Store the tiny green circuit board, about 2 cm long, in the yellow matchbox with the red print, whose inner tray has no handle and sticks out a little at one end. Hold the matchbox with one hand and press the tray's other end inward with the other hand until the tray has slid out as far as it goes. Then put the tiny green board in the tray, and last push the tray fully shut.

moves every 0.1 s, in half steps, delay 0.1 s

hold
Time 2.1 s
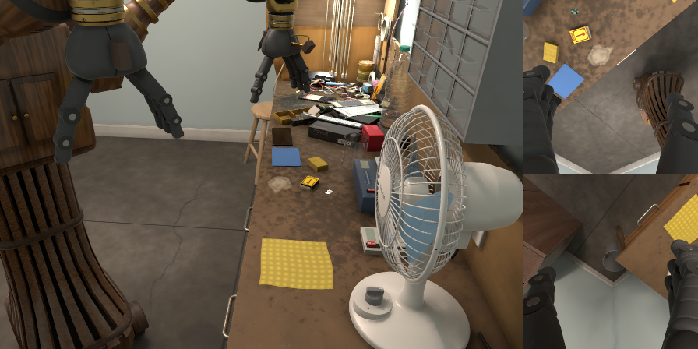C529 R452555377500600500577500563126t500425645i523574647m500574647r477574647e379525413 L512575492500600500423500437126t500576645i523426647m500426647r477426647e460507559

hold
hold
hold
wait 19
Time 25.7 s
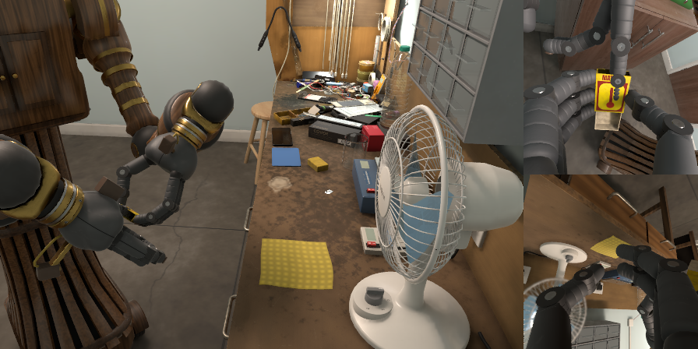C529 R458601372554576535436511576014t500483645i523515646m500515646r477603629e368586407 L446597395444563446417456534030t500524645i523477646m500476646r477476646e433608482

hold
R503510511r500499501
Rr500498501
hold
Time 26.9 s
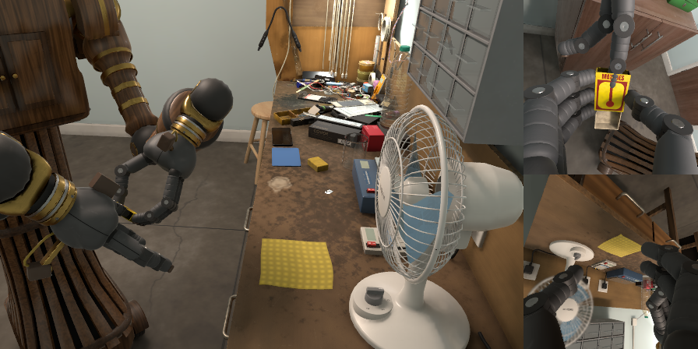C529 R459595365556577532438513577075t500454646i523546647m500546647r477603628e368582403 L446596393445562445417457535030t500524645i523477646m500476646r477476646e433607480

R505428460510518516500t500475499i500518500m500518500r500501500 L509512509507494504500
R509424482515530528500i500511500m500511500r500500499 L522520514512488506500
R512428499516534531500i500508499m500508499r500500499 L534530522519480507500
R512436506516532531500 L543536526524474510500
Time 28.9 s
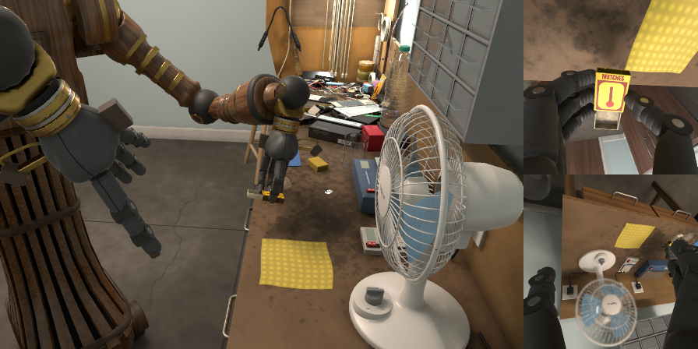C529 R462569359540587529469483594126t500424645i523574646m500574646r477602629e375545394 L509625455482595473514475404030t500524645i523477646m500476646r477476646e462599527

L562498594525442499500
L563500597523442498500
L560502598522442496500
L557510596521444495500
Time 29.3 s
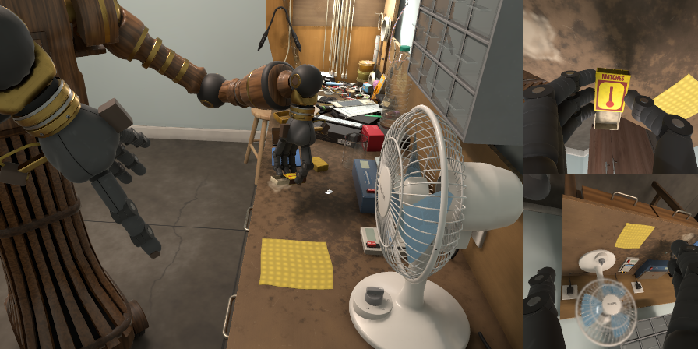C529 R462569359540587529469483594126t500424645i523574646m500574646r477602629e375545394 L524625477491599485555492417030t500524645i523477646m500476646r477476646e467591540

L551528589519448494500
L544546576516456495500
L532552557512468495500
L519548537507478495500
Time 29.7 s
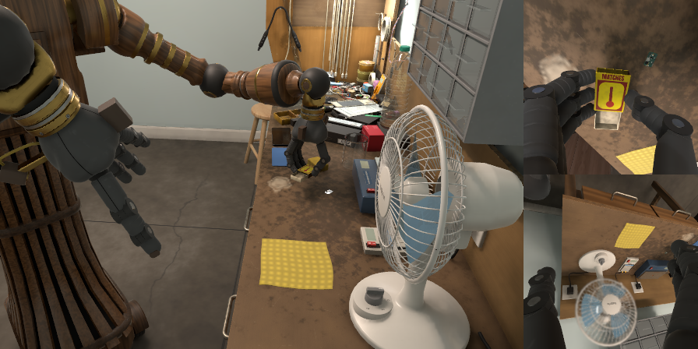C529 R462569359540587529469483594126t500424645i523574646m500574646r477602629e375545394 L534632496498600496582499442030t500524645i523477646m500476646r477476646e468587549

R498498499 L510542521505488496500
L503536511504494497500
L501528503
L500522500
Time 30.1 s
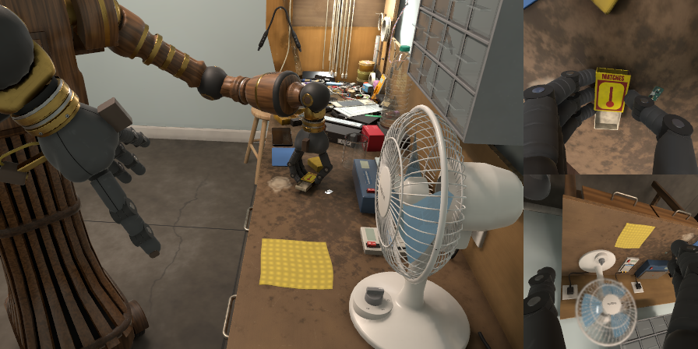C529 R462569359540587529469483594126t500424645i523574646m500574646r477602629e375545394 L536641500501600500586499449030t500524645i523477646m500476646r477476646e466589550

L500512500
Li500512497m500513496
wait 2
Lt500489497i500506498m500507498r500507498
Lt500501500i500500499m500501500r500501500
Lt500502500i500498500m500499500r500499500
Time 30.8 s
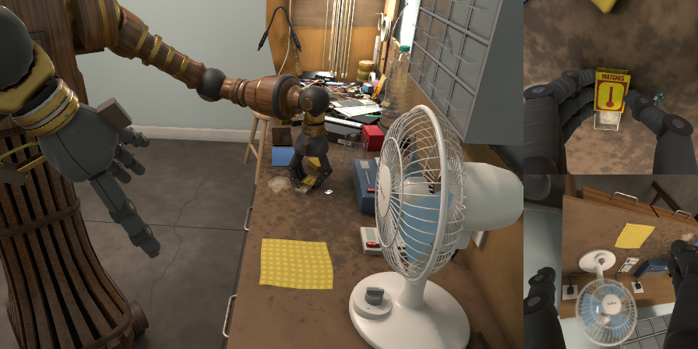C529 R462569359540587529469483594126t500424645i523574646m500574646r477602629e375545394 L536643500501600500586499449031t500524645i523476646m500476646r477476646e465590549

Lt500502500i500497500m500497500r500497500
Lt500503500i500496500m500496500r500496500
Lt500506500i500495500m500493500r500493500
Lt500506500i500495501m500492501r500493501
Li500496501m500493501r500493501
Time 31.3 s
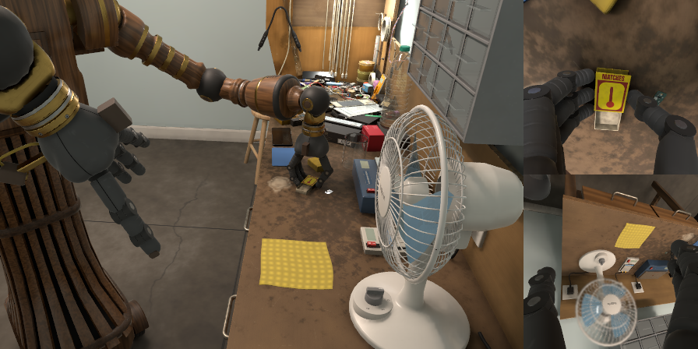C529 R462569359540587529469483594126t500424645i523574646m500574646r477602629e375545394 L537643500501600500586499449038t500529645i523472646m500473646r477473646e465590549

Lt500502500i500496501m500494501r500494501
Lr500495501
L497494501i500497500
L497478501i500497500
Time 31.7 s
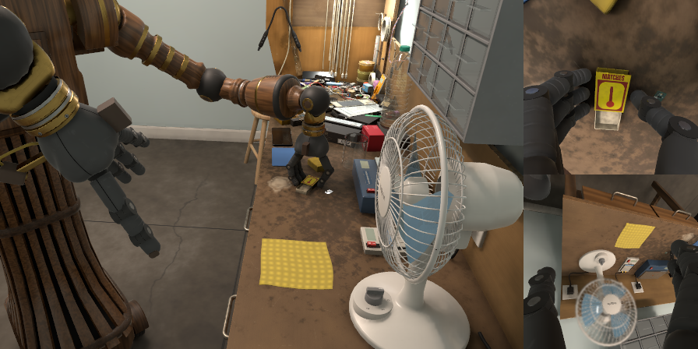C529 R462569359540587529469483594126t500424645i523574646m500574646r477602629e375545394 L537643500501600500586499449047t500532645i523469647m500467647r477468646e466590549

L500460500i500499500m500502500r500501500
L500448500i500501500m500503500r500503500
L500456500i500502500m500503500r500504500
L500480500m500502500
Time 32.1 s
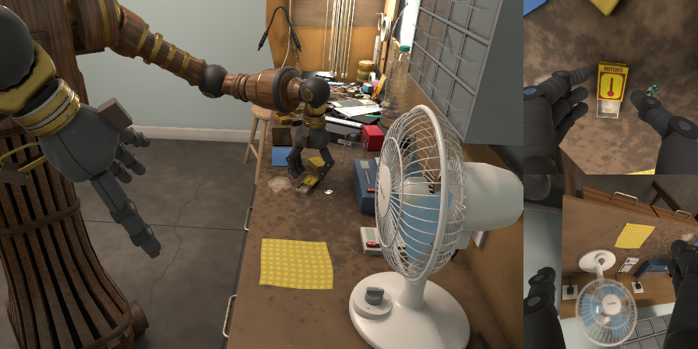C529 R462569359540587529469483594126t500424645i523574646m500574646r477602629e375545394 L536636500501600500586499449048t500532645i523467647m500467647r477466647e467587551

hold
L500500500
hold
Lt500502501i500497501m500499500r500496500
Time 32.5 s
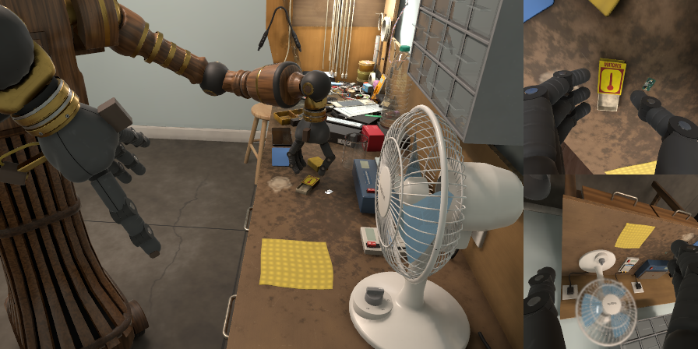C529 R462569359540587529469483594126t500424645i523574646m500574646r477602629e375545394 L537634500501600500586499449046t500532645i523469647m500468647r477469647e468586551

Lt500513504i500484502m500488503r500479502
Lt500524504i500457498m500473503r500452496
Lt500535501i500444489m500464500r500442486
Lt500530498i500454486m500470497r500458486
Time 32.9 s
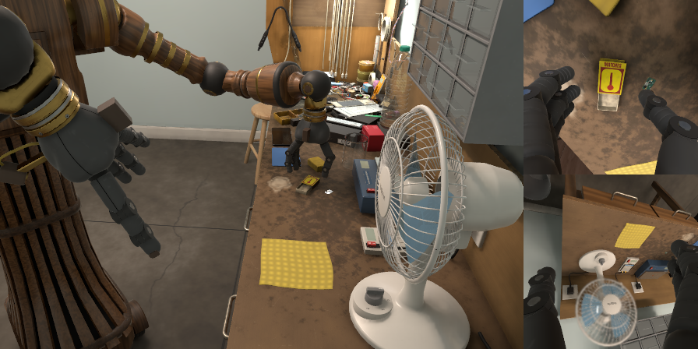C529 R462569359540587529469483594126t500424645i523574646m500574646r477602629e375545394 L537633500501600500586499449080t500548649i523441649m500450650r477436648e468586551

Lt500520496i500472487r500478489
Lt500513496i500484489r500490493
Li500490492r500491493
Lt500504498
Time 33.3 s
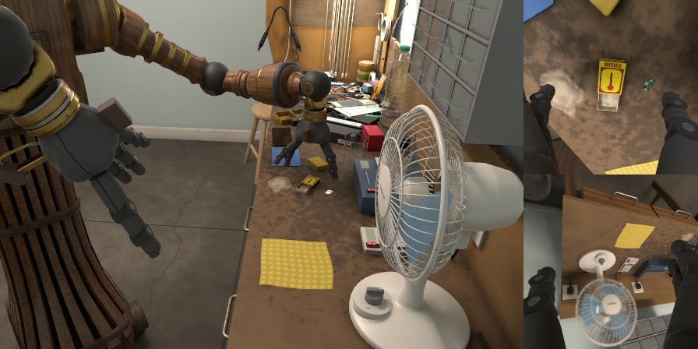C529 R462569359540587529469483594126t500424645i523574646m500574646r477602629e375545394 L537633500501600500586499449126t500573646i523401633m500427647r477404634e468586551

L501498498500496500500t500493499m500508499
L505496498500488500500t500488500i500499499m500511500
L508494497498482499500t500489499m500510499
L508494497498480499500t500491499m500510499
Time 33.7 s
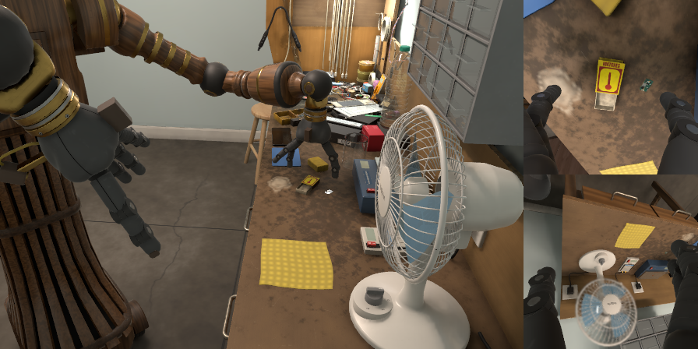C529 R462569359540587529469483594126t500424645i523574646m500574646r477602629e375545394 L537633500501600500589499455113t500566645i523397629m500436647r477398630e468586550

L510496498500480500500t500493500m500511500
L510498498500482500500t500493500m500512500
L508498497500482500500t500494500m500512500
L506498496500480500500t500493500m500512496
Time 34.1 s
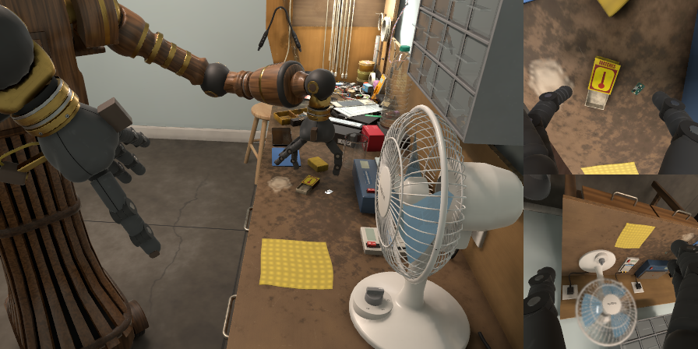C529 R462569359540587529469483594126t500424645i523574646m500574646r477602629e375545394 L540632499501600499595498468091t500558645i523397629m500449647r477398630e469586548

L506498496500480500500t500493500m500512491
L508498497500482500500t500492500m500513485
L508498497500482500500t500491498m500511488
L508498497498482499500t500490495m500510493
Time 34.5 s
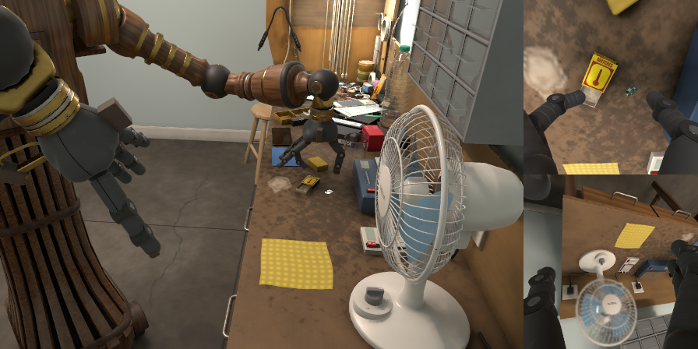C529 R462569359540587529469483594126t500424645i523574646m500574646r477602629e375545394 L541632499501600499598499483066t500550645i523397629m500467635r477398630e469586546

L506500496498482499500t500490492m500505498
L506500496500480500500t500490489m500505499
L507498495500480500500t500488488
L507498495500482500500t500490491
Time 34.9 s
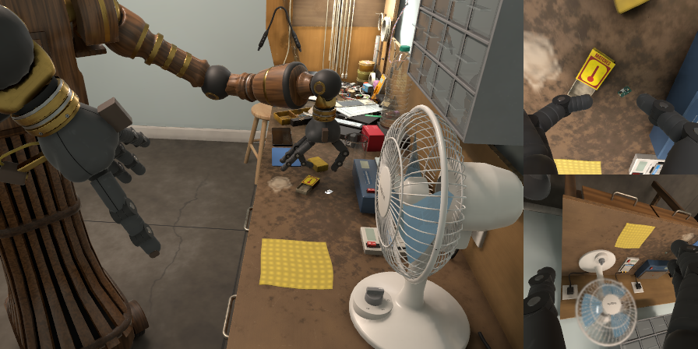C529 R462569359540587529469483594126t500424645i523574646m500574646r477602629e375545394 L543632498501600499600499498045t500537636i523397629m500474631r477398630e470586543

L506500496500482500500t500492495
L506500496500482500500t500496499
L507498495500482500500t500503504i500502502m500507498r500501501
L505498494500480500500t500498501i500500501m500501500r500499500
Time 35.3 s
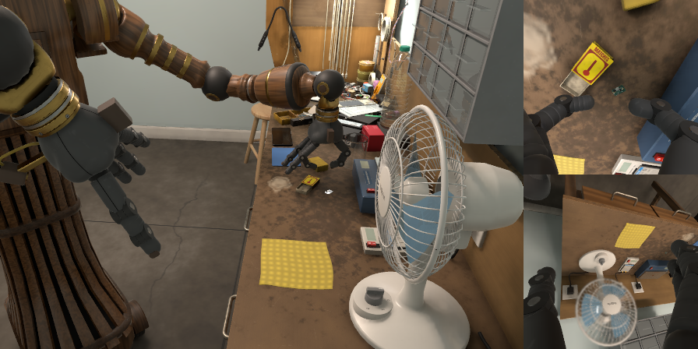C529 R462569359540587529469483594126t500424645i523574646m500574646r477602629e375545394 L545632497501600499599499512035t500528629i523397629m500476630r477398630e470586541

L505500496500480500500
L505500496500482500500t500496498
L505500494500482500500
L505502494500482500500i500499499
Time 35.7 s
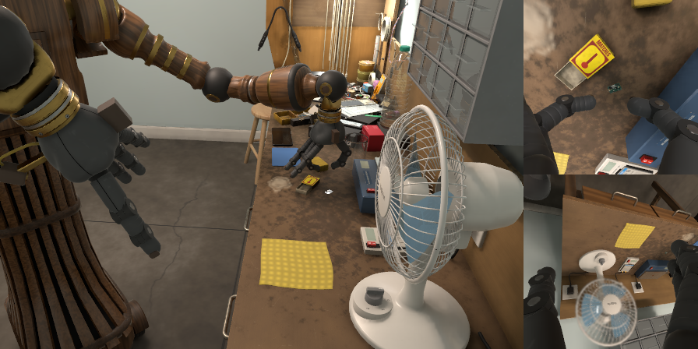C529 R462569359540587529469483594126t500424645i523574646m500574646r477602629e375545394 L546632495501600499596499526032t500527629i523398630m500477630r477398630e471586538

L505502494500480500500
L505502494500480500500
L505504496500482500500
L505504496500482500500
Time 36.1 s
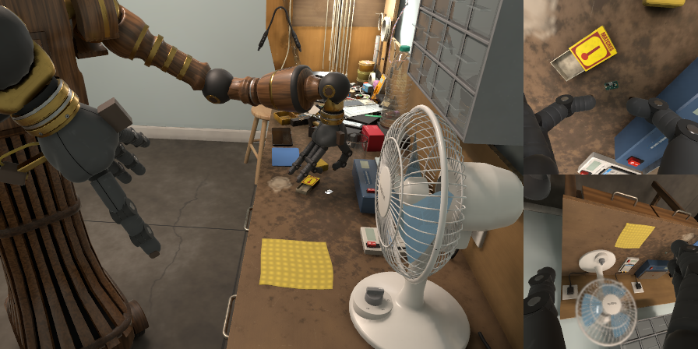C529 R462569359540587529469483594126t500424645i523574646m500574646r477602629e375545394 L547633494501600499591499541032t500526629i523399630m500477630r477399630e472586535

L505504494500482500500i500498498
L504504493502482501500
L502506492502480501500
L504506493500480500500
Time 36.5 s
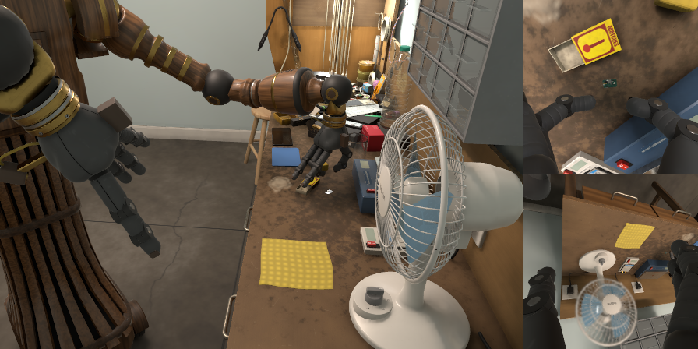C529 R462569359540587529469483594126t500424645i523574646m500574646r477602629e375545394 L548634493500600500585500553031t500526629i523399631m500477630r477399630e472586532

L503504495500482500500
L503504495500482500500
L503504495500486500500
L502502496
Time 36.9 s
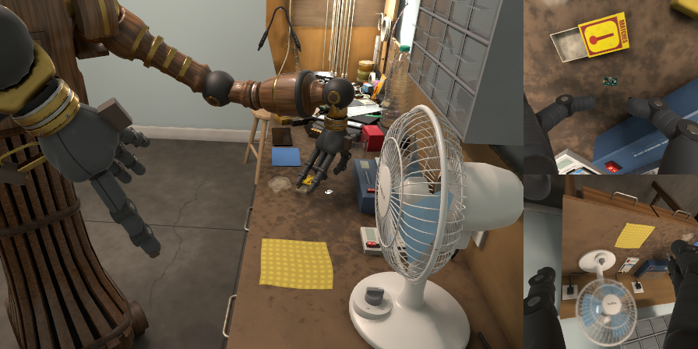C529 R462569359540587529469483594126t500424645i523574646m500574646r477602629e375545394 L549636491500600500576500565031t500526629i523399631m500477630r477399630e472586529

L500500500500498500500
hold
hold
L497516501
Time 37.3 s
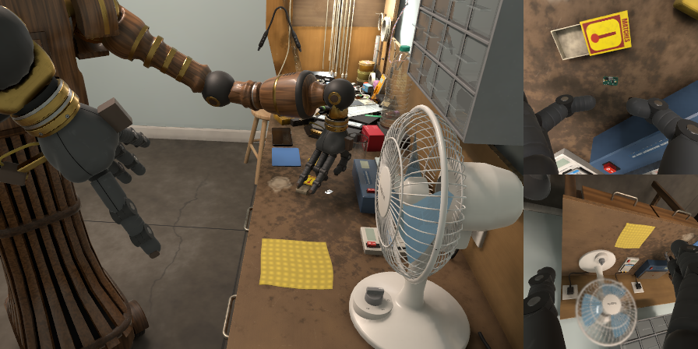C529 R462569359540587529469483594126t500424645i523574646m500574646r477602629e375545394 L549636491500600500575500566031t500526629i523399631m500477630r477399630e472586528

L497534501
L499540502
L499536502
L499530502
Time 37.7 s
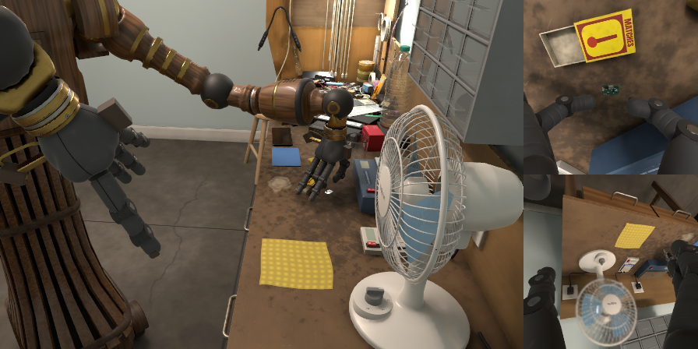C529 R462569359540587529469483594126t500424645i523574646m500574646r477602629e375545394 L549643491500600500575500566031t500526629i523399631m500477630r477399630e471588528

L500522500
L498516499
L498512499
hold
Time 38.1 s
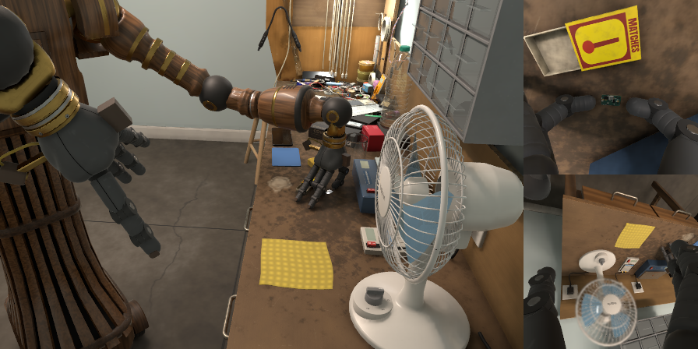C529 R462569359540587529469483594126t500424645i523574646m500574646r477602629e375545394 L549648491500600500575500566031t500526629i523399631m500477630r477399630e471589526

L499504502i500498498
Lm500499501
hold
Lt500496501m500503501
Lm500504501
Lt500496500
Lt500496500m500505500
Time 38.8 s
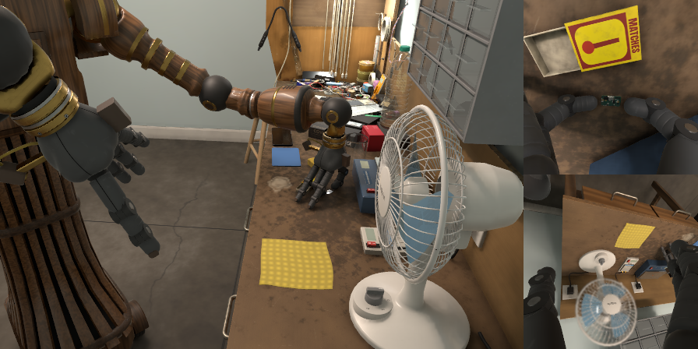C529 R462569359540587529469483594126t500424645i523574646m500574646r477602629e375545394 L549648491500600500575500566026t500523629i523399631m500479630r477399630e470589526

Lm500505500
Lm500505500
Lt500497500m500505500
Lt500497500m500504500
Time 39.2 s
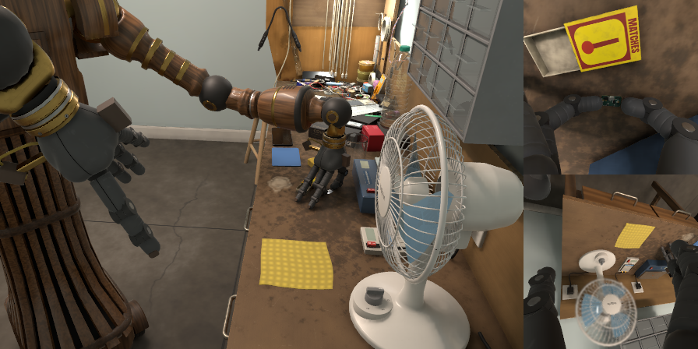C529 R462569359540587529469483594126t500424645i523574646m500574646r477602629e375545394 L549648491500600500575500566018t500520629i523399631m500484630r477398630e470589526

Lt500496500m500504500
Lt500500499i500499499m500502499
Lt500498498i500502502m500505497r500503502
Li500505504r500506505
Lt500497499i500507505m500505498r500507506
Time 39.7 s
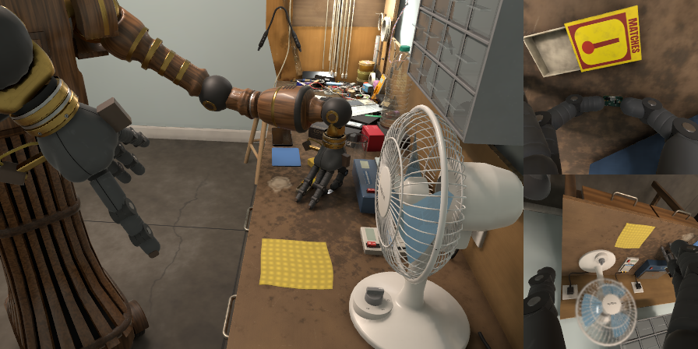C529 R462569359540587529469483594126t500424645i523574646m500574646r477602629e375545394 L549648491500600500575500566016t500520628i523400631m500486630r477400631e470589526

Li500507506r500507505
hold
R502500501 L503498504
L503490504i500506505r500506505
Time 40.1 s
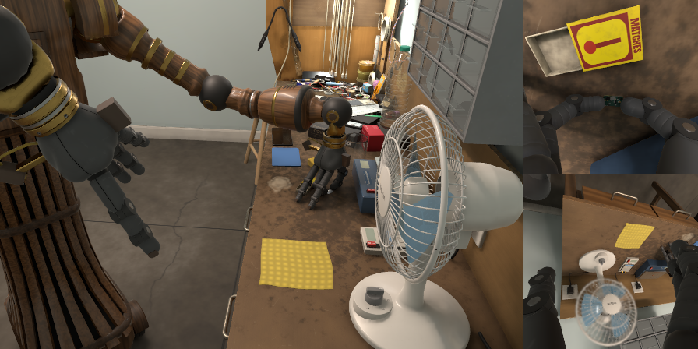C529 R462569359540587529469483594126t500424645i523574646m500574646r477602629e375545394 L548648491499600499575501566016t500520629i523402633m500486630r477403634e471589526

L501484503i500506504r500507505
L499478502r500507504
L496470500500498500500
L491466500500494500500r500505503
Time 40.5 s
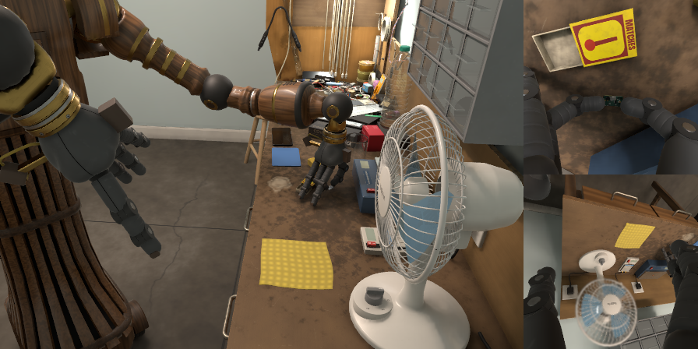C529 R462569359540587529469483594126t500424645i523574646m500574646r477602629e375544394 L549644491500600500575500566016t500520629i523412641m500486630r477412640e471588527

L480462503501486498500r500506503
L468462506499478497500
L450472506500474500500
L439486505499472502500
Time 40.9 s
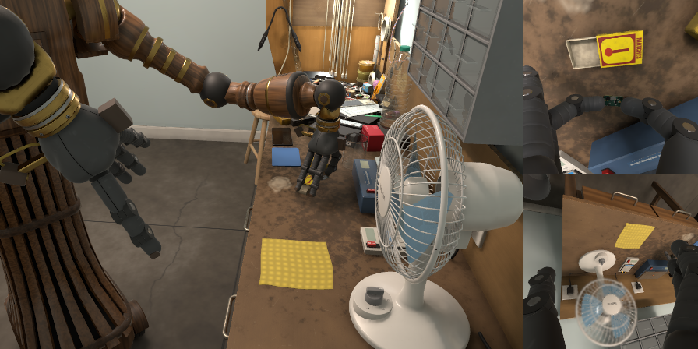C529 R462569359540587529469483594126t500424645i523574646m500574646r477602629e375544394 L543636492502600500566499575016t500520629i523414642m500486630r477418643e470589534

L441498501499476502500
L453504501500484504500
L475504501500492504500
hold
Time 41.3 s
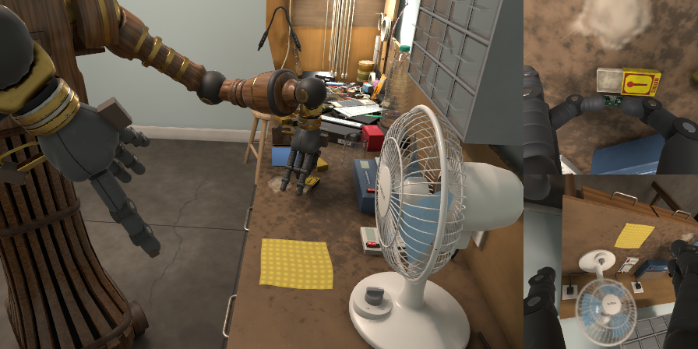C529 R462569359540587529469483594126t500424645i523574646m500574646r477602629e375544394 L532636492500600500554500584016t500520629i523414642m500486630r477418643e466591545

hold
L500498500
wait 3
L500498500
hold
hold
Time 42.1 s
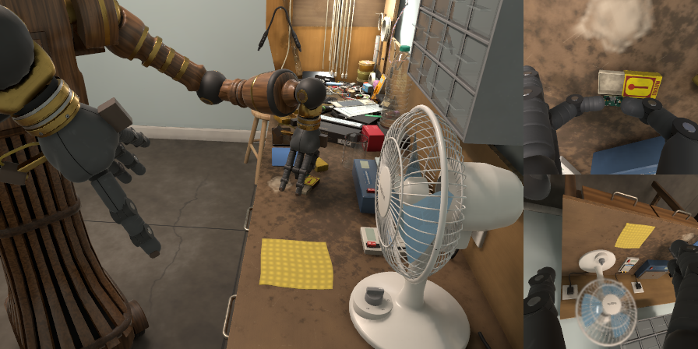C529 R462569359540587529469483594126t500424645i523574646m500574646r477602629e375545394 L532635492499600500553500585016t500520629i523414642m500486630r477418643e466591545

hold
L498514499
L498528499
L497530501
L497524501
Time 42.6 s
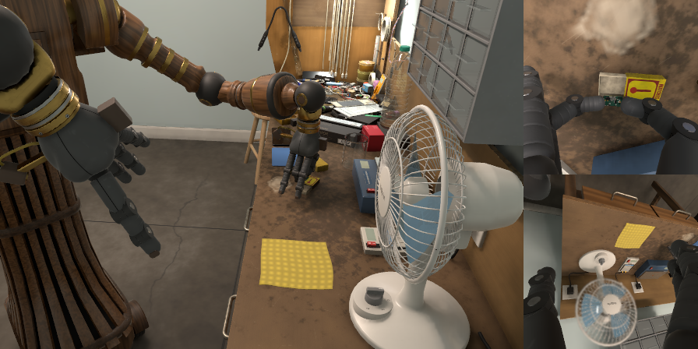C529 R462569359540587529469483594126t500424645i523574646m500574646r477602629e375545394 L531639492499600500553500585016t500520629i523414642m500486630r477418643e465592545

L498518499
L500514500
L500508500
hold
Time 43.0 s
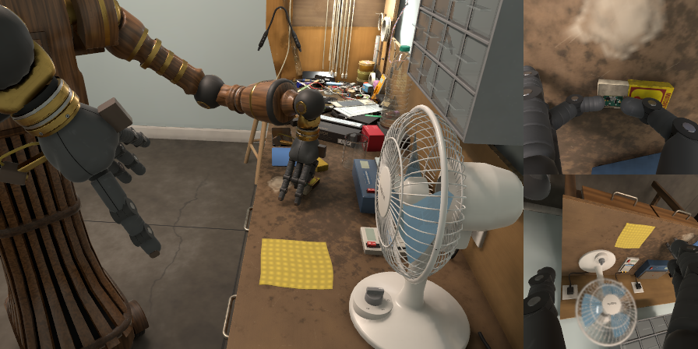C529 R462569359540587529469483594126t500424645i523574646m500574646r477602629e375545394 L531643492499600500553500585016t500520629i523414642m500486630r477418643e464594544

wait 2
Lt500498499i500497498m500502499
Lt500499500i500499500m500501500
Lt500502500m500498500
Lt500503500m500497500
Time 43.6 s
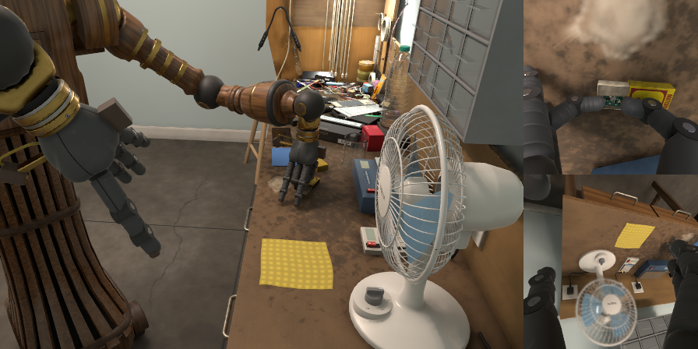C529 R462569359540587529469483594126t500424645i523574646m500574646r477602629e375545394 L531644492499600500553500585016t500520629i523414642m500486630r477418643e464594544

Lt500505500i500499499m500494500r500499499
Lt500502500i500492494r500490494
Li500489492m500496500r500485491
Li500488491
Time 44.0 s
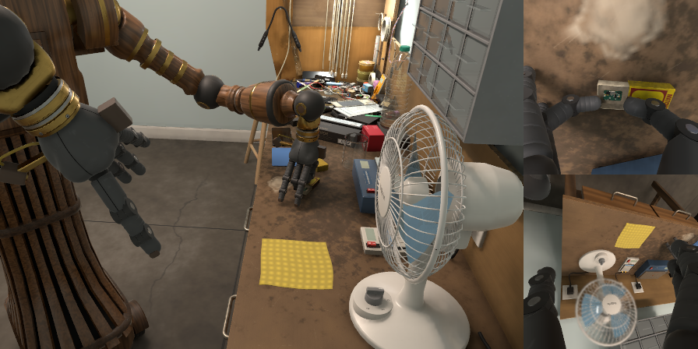C529 R462569359540587529469483594126t500424645i523574646m500574646r477602629e375545394 L531644492499600500553500585024t500523629i523412640m500481630r477416641e464594544

L499492502i500491493r500491494
L499482502i500494495r500493494
L502474505
L508468511i500498498r500496497
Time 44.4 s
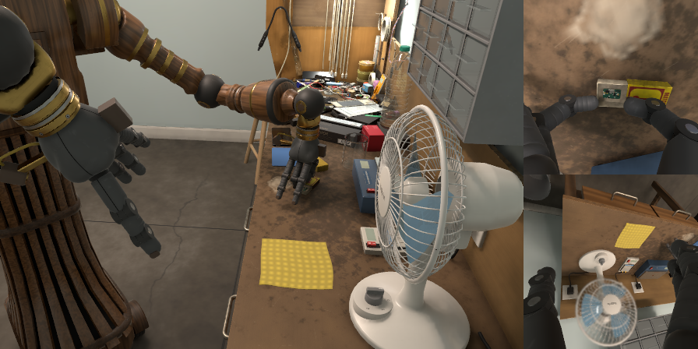C529 R462569359540587529469483594126t500424645i523574646m500574646r477602629e375545394 L531642492500600500553500585026t500523629i523400631m500479630r477401632e464593545

L513468518
L519474528
L517482524
L507490513
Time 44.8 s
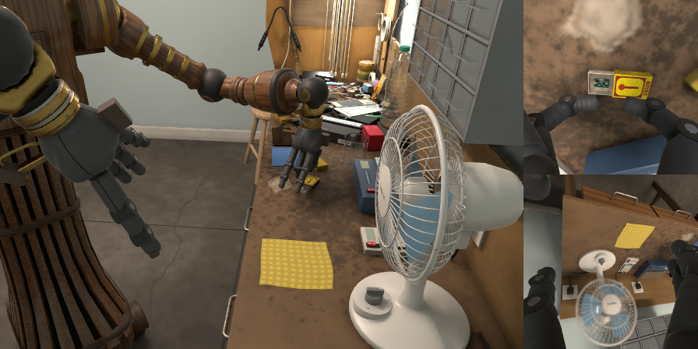C529 R462569359540587529469483594126t500424645i523574646m500574646r477602629e375545394 L534636496499600500553500585026t500523629i523398629m500479630r477397629e467589548

hold
hold
hold
Lt500501502m500498502
Lt500512511m500487511
